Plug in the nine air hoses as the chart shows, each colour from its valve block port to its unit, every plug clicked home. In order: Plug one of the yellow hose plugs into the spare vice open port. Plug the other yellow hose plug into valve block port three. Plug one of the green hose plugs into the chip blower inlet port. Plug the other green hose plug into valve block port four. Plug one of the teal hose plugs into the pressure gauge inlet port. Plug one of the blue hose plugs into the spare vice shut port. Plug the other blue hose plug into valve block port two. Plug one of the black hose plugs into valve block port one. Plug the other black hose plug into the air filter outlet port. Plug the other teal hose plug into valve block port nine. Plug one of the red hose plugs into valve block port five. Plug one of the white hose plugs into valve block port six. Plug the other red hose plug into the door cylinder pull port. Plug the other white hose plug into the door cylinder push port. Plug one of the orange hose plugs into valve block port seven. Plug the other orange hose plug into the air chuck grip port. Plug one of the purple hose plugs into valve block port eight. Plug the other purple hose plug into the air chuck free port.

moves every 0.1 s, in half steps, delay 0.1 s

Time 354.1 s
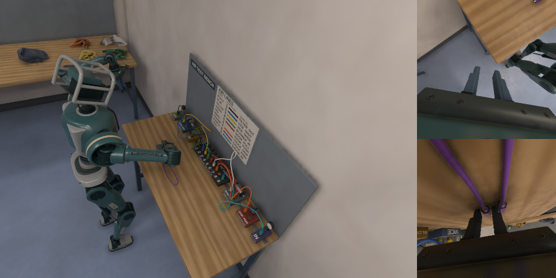C545 R466837558477571566406501467022e488752464 L387770628528596492472500404027e304747615

R500508500498500501479
hold
hold
hold
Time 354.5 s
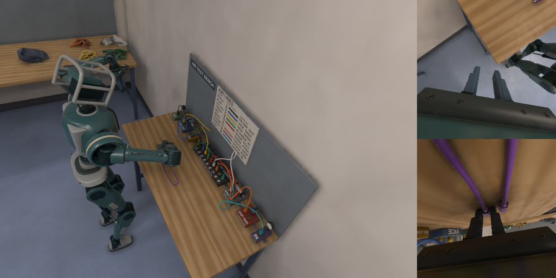C545 R466837558478571567405501467016e488752464 L387771628528596492472500404027e304747615

hold
hold
R497484499
R500458496496496500500
R511428486489486494500
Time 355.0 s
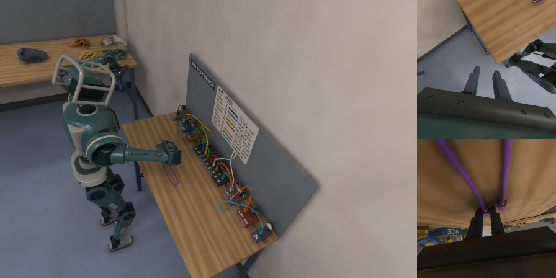C545 R466835558477572566406500467016e489751464 L387771628528596492472500404027e304747615

R517416469481474491500
R523418457475468487500
R526428451471464484500
R535434445470462483500e496442491
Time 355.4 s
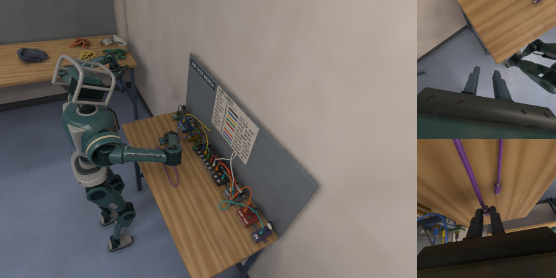C545 R470818551472582549413501450016e489742457 L387770628528596492472500404027e304747615

R541440440472462482500
R546448436475462478500
R552454431476462476500
R558460428476464476500
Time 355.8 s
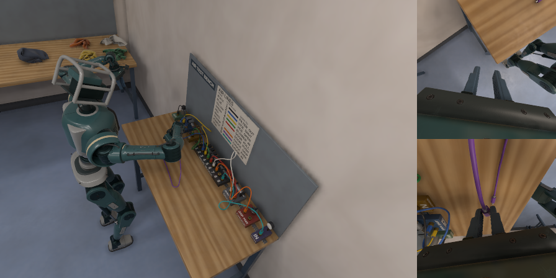C545 R478806538475594525431501428016e488732454 L387771628528596492472500404027e304747615

R560468428478464475500e491462480
R562474427481462471500e489464476
R565478425483462471500e490472467
R566484427484464470500e490480463
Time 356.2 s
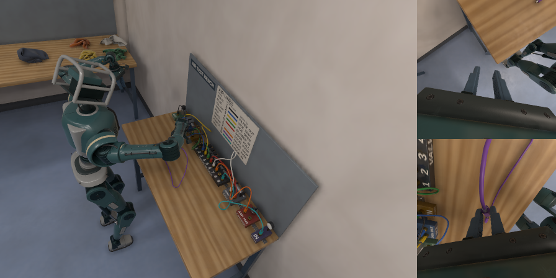C545 R491799522490599506453501412016e486724450 L387771628528596492472500404027e304747615

R569488430486464469500e489484461
R568492432490464467500e489490455
R572494435493464468500
R574498439494464468500e489520441
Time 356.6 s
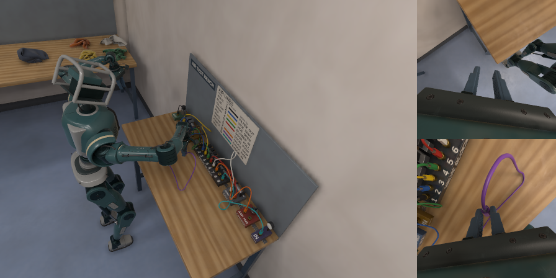C545 R506797507514599498479501402016e484721440 L387770628528596492472500404027e304747615

R578500444496464467500
R581504451499464468500
R583506461501464467500e486536443
R585512469503464468500e487540451
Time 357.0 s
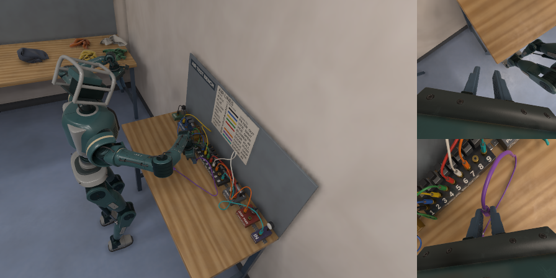C545 R523797495537593503506500400016e481725427 L387771628528596492472500404027e304747615

R589518478507464466500
R591522493510464467500
R588524507510464469500
R590528519512468473500
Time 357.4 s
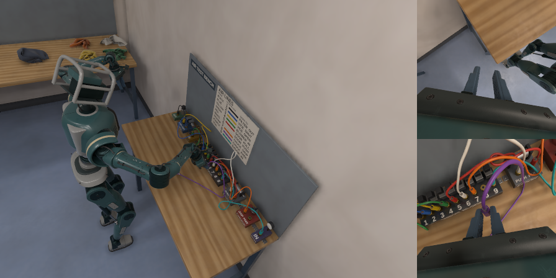C545 R542801492555581519533500406016e479733419 L387770628528596492472500404027e304747615

R585534528512474477500
R568532531507484486500
R549526526
R525514517
